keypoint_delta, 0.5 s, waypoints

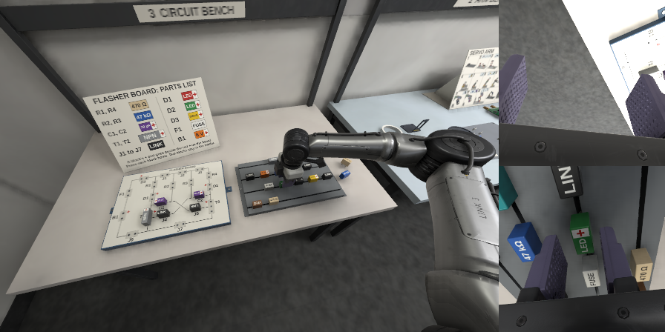R 133 510 339, 0 100 0, 20 0 -98, 34. L -564 293 66, 0 100 0, 43 0 90, 94. Base. Head -25 52. Camera 557, 0 79 62, 100 0 0

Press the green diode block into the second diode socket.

R499529500501499494498499505 L500500500 B500500500
